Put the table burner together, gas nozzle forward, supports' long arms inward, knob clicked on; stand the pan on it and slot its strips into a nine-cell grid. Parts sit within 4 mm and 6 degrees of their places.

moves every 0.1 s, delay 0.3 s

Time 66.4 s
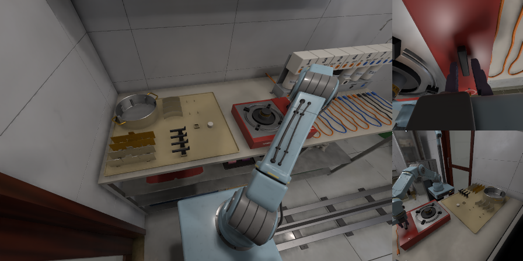C551 R637640407501600500598499520023e590565344 E488551

R448496509500490501500
R445498509500489501500
R445499509500489501500
R444499510500489501500
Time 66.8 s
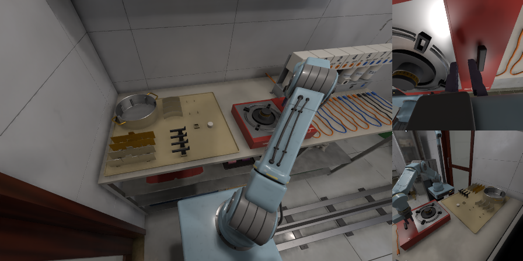C551 R625635410500600501596500528018e583558344 E488551

R445500509501489501500
R446500509501489502500
R446500509500489502500
R445500510500488501500
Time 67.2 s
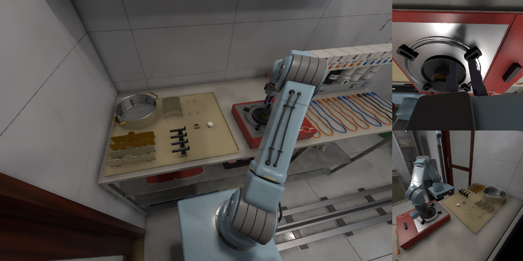C551 R601635414498600501590501544018e572552344 E488551

R445500510501489501500
R445500510501489501500
R446500509501489501500
R445500509501489501500
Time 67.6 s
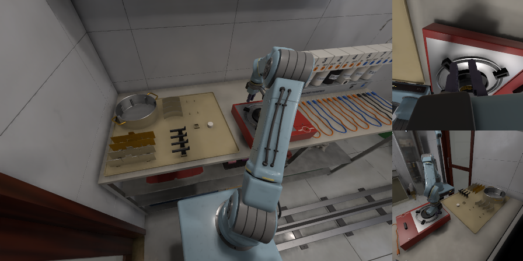C551 R577635418496600501581502559018e562549345 E488551

R446500509501489501500
R446500510501489501500
R445500510501489501500
R445500510501489501500
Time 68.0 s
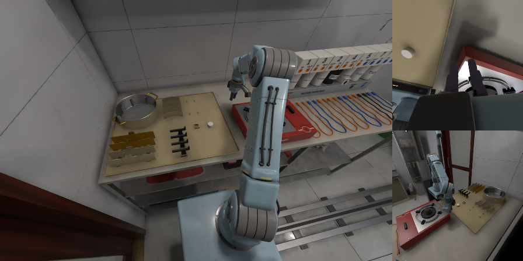C551 R553635423495600502570502571018e552550347 E488551

R446501509501489501500
R446500509501489501500
R445500509501489501500
R445501510501489501500
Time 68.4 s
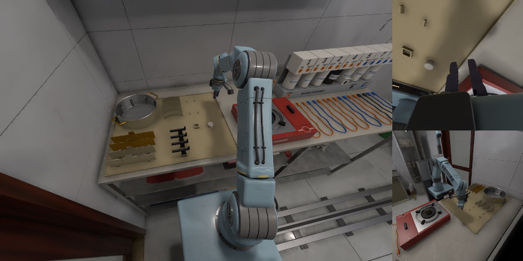C551 R529635427493600502557502582018e542553351 E488551

R446503510502489501500
R446505509502490501500
R446507509501489502500
R447512510501489501500
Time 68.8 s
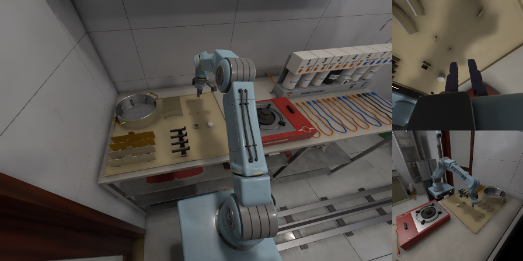C551 R505635432491600502542502591018e530560355 E488551

R456518508502490501500
R469522505502492501500
R484520503501495501500
R494514502
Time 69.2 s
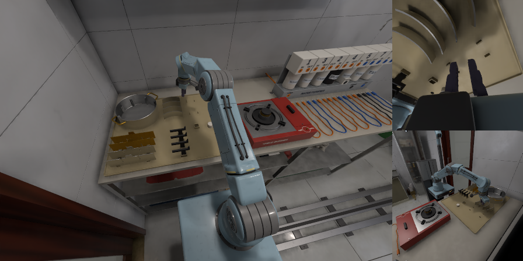C551 R481638436490599503527500596018e517572360 E488551

R499506500
hold
hold
R500500500
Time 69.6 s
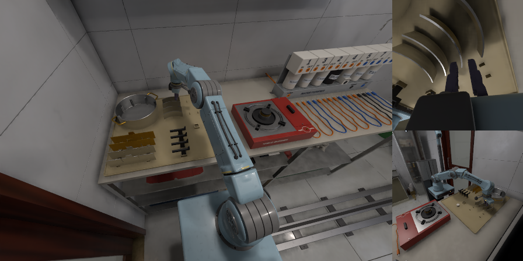C551 R472646438489599503519499598018e511581363 E488551

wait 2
R501508501
R501516502
R501518502
R500514502
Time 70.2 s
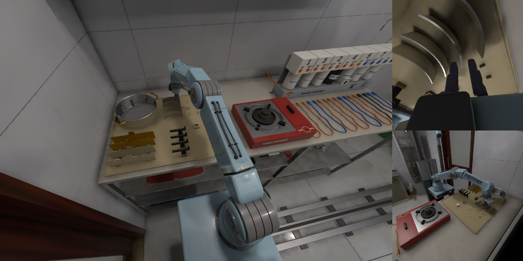C551 R472647438488599503519499598018e511581363 E488551

R500510502
R500506502
hold
hold
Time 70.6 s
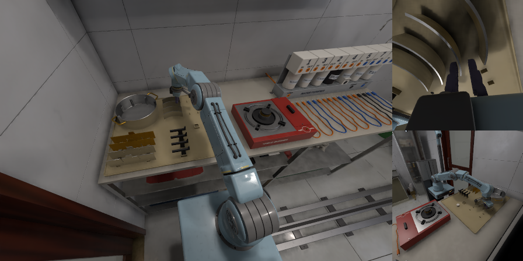C551 R473653439488599503519499598018e511585364 E488551

R500500500500500500481
hold
hold
hold
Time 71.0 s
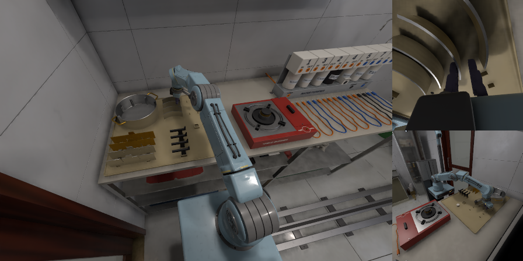C551 R473655439488599503519499598018e511586364 E488551

hold
hold
hold
hold
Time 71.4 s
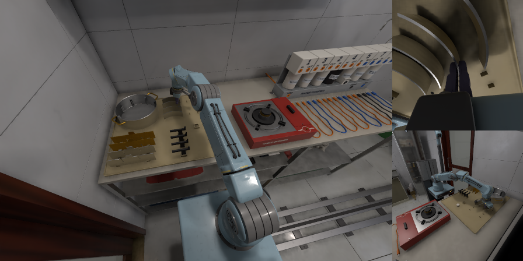C551 R473655439488599503519499598003e511586364 E488551

R500494500
R500487500
R501479499500503500500
R503472499499506500500
R510461497499509500500
R517455495499512499500
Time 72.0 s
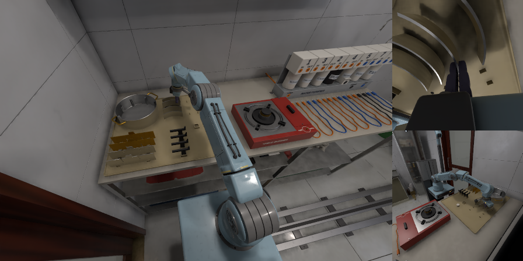C551 R473651439488599503519499598003e511585364 E488551

R528457491499514499500
R536464489499514499500
R544472486500514499500
R547480485500513499500
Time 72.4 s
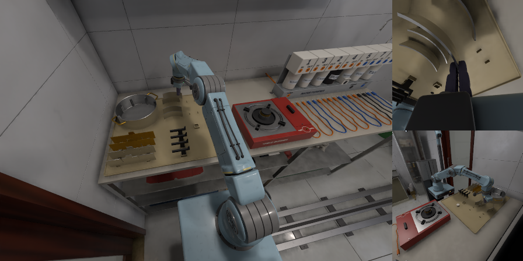C551 R478634437490599504534500594003e513575361 E488551

R550487484499513500500
R550492484499513500500
R551496484499514499500
R551499484500514499500
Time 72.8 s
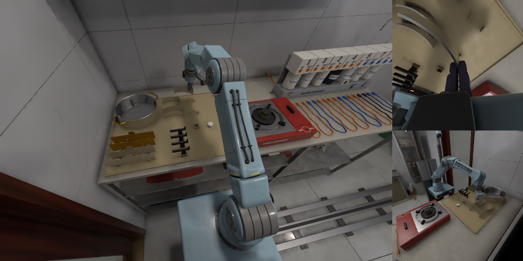C551 R497623431492599506553500585003e524557353 E488551

R551500484500513499500
R550499484500513500500
R551500485500514500500
R551500484500513500500
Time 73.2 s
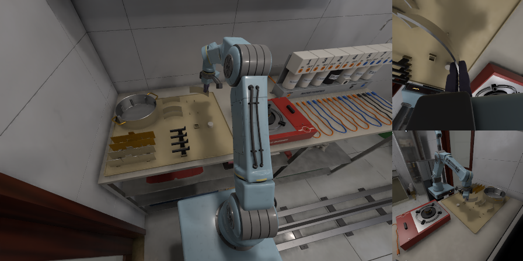C551 R520622424493600507569500572003e535546344 E488551

R551500484500513499500
R552500484500514499500
R552499484500514500500
R551499484500513500500
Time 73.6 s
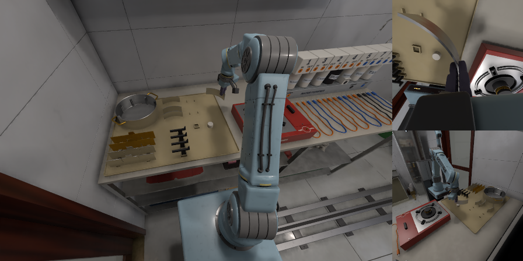C551 R542622416495600508582500557003e544539338 E488551

R551500484500513500500
R551500484500514500500
R551500484500514500500
R551500484501513500500
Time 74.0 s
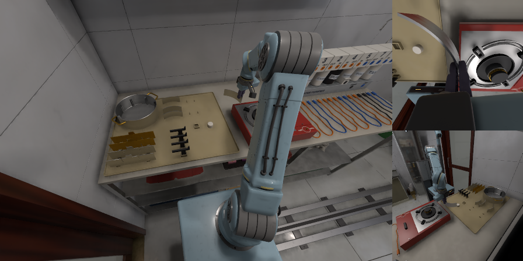C551 R565622409497600509592499538003e551536332 E488551

R551500485501513500500
R551499484501514500500
R550500484501514500500
R551501484500513500500
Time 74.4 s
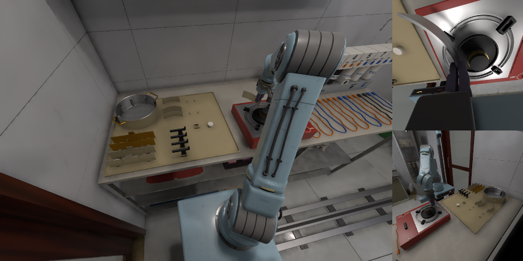C551 R587622402499599510598499519003e559534329 E488551

R550507485500513500500
R545514486501513500500
R532521490501511500500
R518525495501509500500
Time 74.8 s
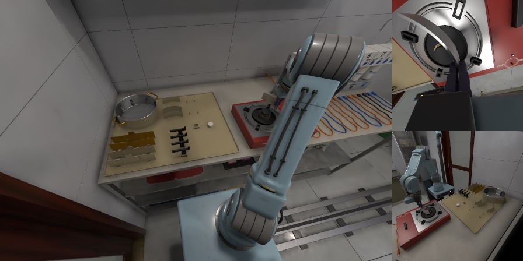C551 R609622394501599511600500498003e567535327 E488551

R506520498
R502510499
R500503500
hold
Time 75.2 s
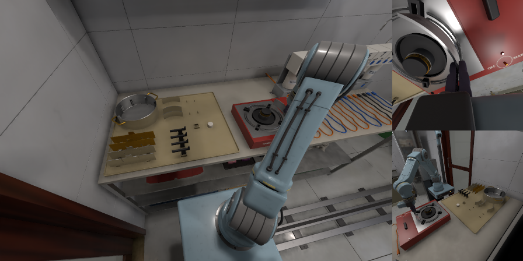C551 R621632390502599512598500482003e575540329 E488551

R499500500500501500500
hold
hold
hold
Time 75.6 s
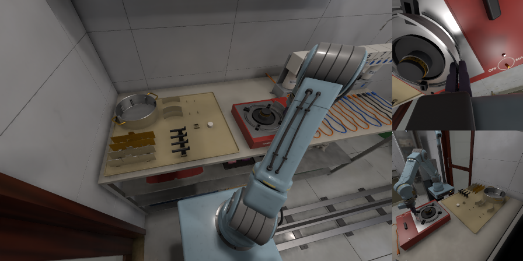C551 R621633390502599512598500482003e575541330 E488551

hold
R500503500500499499500
R500506500
R500507500
R500507500
R500508500
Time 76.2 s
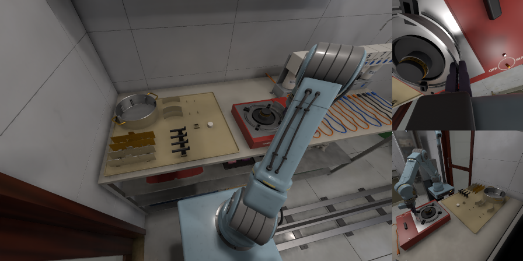C551 R621634390503599512598499482003e575541330 E488551

R500509500
R500506500
hold
hold
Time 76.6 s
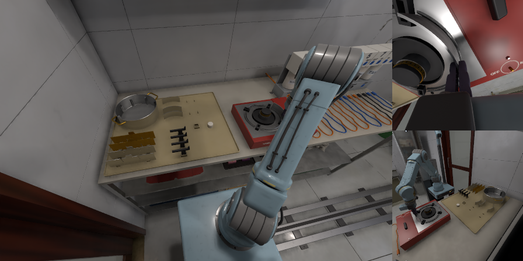C551 R621637390503599512598499482003e576542331 E488551

R500501500500500500510
R500501500500500500508
hold
hold
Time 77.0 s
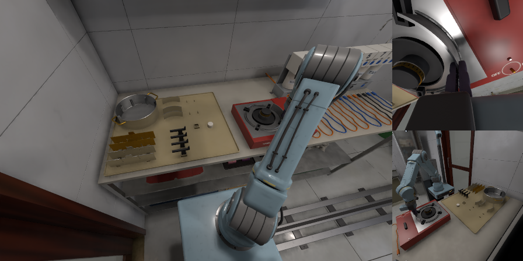C551 R621638390503599512598499482003e576542331 E488551

R499499501
R497497501
R496491501
R498484500
R495481500500501500505
